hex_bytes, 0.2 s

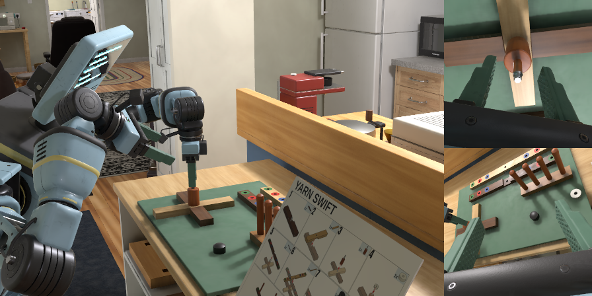R -141 352 1232, 68 53 51, 38 33 -86, 80. L -104 572 1653, 0 100 0, -1 0 100, 48. Base. Camera 682, -1 28 96, 100 3 0

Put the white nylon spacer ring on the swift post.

7BA95FAA870A8157C56638008026F380388967A8F6800800800
